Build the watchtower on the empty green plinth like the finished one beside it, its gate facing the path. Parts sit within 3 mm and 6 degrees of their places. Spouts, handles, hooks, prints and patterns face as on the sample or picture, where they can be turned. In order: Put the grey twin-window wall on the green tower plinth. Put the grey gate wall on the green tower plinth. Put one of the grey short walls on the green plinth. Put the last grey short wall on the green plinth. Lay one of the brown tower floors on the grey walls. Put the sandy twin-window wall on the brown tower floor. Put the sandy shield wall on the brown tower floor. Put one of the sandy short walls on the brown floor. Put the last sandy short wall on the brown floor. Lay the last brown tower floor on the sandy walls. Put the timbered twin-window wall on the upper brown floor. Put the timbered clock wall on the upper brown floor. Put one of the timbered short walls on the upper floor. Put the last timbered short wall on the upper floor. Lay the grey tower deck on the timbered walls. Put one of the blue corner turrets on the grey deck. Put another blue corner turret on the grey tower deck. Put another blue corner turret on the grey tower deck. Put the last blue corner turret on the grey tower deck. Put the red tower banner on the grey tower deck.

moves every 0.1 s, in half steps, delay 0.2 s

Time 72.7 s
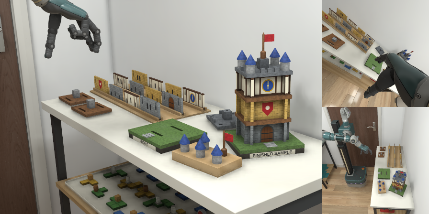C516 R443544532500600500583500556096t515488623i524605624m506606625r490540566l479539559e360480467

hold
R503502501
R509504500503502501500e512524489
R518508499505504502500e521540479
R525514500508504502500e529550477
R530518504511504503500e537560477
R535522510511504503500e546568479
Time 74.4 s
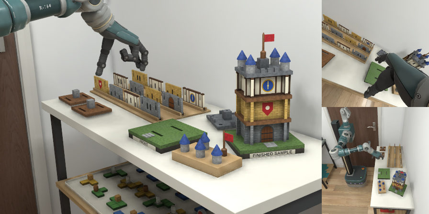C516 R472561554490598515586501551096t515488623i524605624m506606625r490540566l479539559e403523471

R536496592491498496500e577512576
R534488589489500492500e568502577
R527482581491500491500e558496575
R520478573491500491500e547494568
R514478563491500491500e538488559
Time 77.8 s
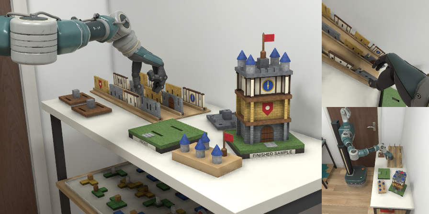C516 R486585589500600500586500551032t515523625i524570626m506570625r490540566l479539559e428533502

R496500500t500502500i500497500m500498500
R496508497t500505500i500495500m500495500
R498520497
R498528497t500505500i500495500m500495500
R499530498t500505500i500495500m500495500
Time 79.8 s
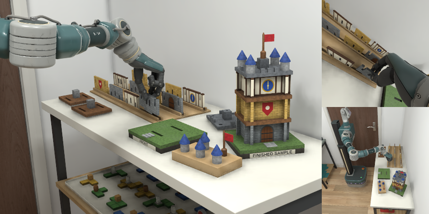C516 R486588586500600500586500551003t515536624i524554626m506554625r490540561l479540555e426533499

R531490405508496486500e456484433
R534490401508496486500i498494498m499495498r500501498l500501498e457480439
R535492403508496486500
R534494405508496486500
R529498413508496489500r500501499l500501499
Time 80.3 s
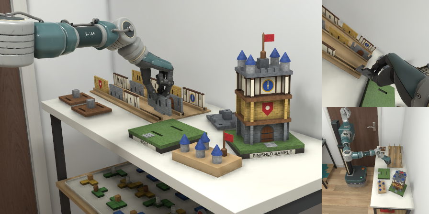C516 R495584564510599506584488553003t515536624i524554626m506554625r490540558l479540552e416530484

R525504426505498493500
R517514452503500494500
R507520476501500497500m500495497r499501499
R499516494
hold
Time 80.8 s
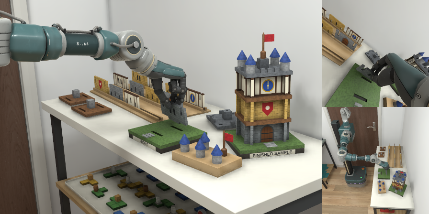C516 R502586546517598512581479554003t515536624i524554626m506554625r490541557l478541551e410528478

hold
hold
hold
R497502502495500496500
R495506503492500490500
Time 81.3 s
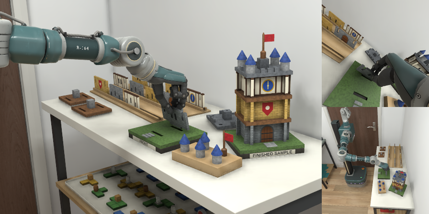C516 R502587545517598511581480554003t515536624i524554626m506553624r490542556l478541551e411529478

R493508504
R494506501
R495502498
R494500497498500501500
R499500503493500508500
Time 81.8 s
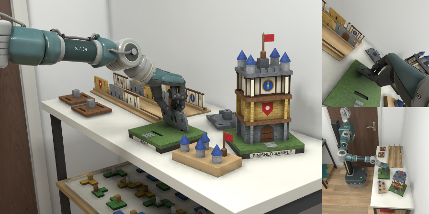C516 R502589545521597508581478555003t515536624i524554626m506553624r490542556l478541551e410529477

R507500508487500518500
R512504514483500523500
R513504511483500523500
R507502508490500515500
hold
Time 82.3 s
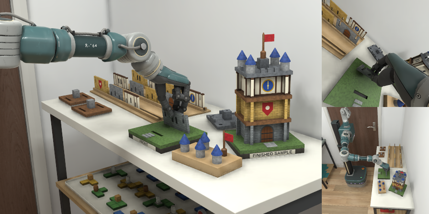C516 R504591547506600498583496556002t515536624i524554626m506553624r490542556l478541551e416530484

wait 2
R498498501t501507498i499495498m500496498r500501500
Rt500502499i500498499m500499499
Rt500499500i500501500m500501500r500499500
Rt500499500i500502500m500502500r500499500
Rt500499500i500502500m500502500
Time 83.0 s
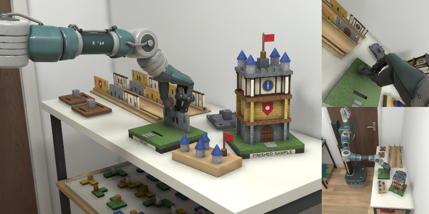C516 R504591547504600496583499556004t515535624i524554626m506554624r490542556l478541551e417531485

R497494502t500498500i500503500m500503500
R497482502t500495500i500507500m500506500r500500501l500499501
R497466502t500490500i499513500m500511501r500500502l501497503
R498458508t500493500i500510500m500510501r500499506l501498505
R497460520r500499505
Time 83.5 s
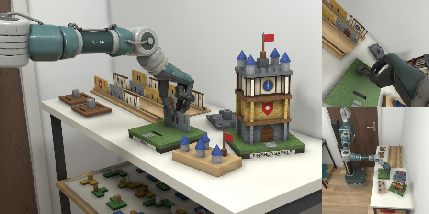C516 R504587547504600496583499556017t515529624i524562626m506561624r490541557l478540552e417530485

R495472544
R495482569501502502500r500500502l500500502e526498534
R495492590r500500502
R496496599501504502500r500500502l500500502
R493500602504504503500r500500502
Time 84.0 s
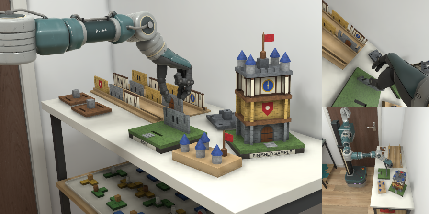C516 R504581560503600497583499555028t515525624i524568626m506568625r490540563l478539557e422529491

R493498602504504503500r500500502l501500502
R495500601503504501500
R494500600503506501500e530506570
R493504591e525504566
R493508577501502502500e519506558
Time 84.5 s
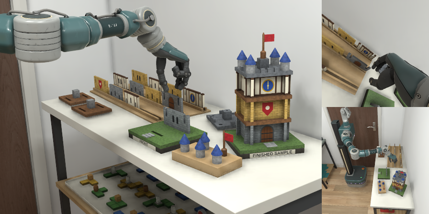C516 R503582586501600499585500552028t515525624i524568626m506568625r490540566l479539559e431532508

R494518551e513510543
R497520527
R498516508
hold
hold
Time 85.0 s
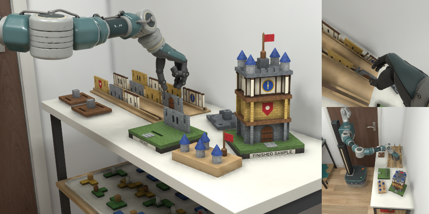C516 R503585598500600500586500551028t515525624i524568626m506568625r490540566l479539559e434533517

hold
R497510499t500505500i500493500m500495500
R497520499502502499500
R497528499i500493499m500495500
R498526501t500504500i500493499m500495500
R497522502t500504500i500494500m500495500
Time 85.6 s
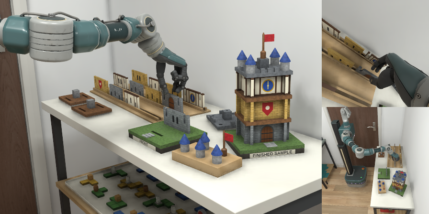C516 R503589598500600500586500551017t515530624i524561626m506563625r490540566l479539559e433535517

R497516502t500504500m500495500
R497506499t500504500i499495500m500495500
Rt500504500i499494500m500495500
Rt500504500m500495500
Rt500501500i500497499
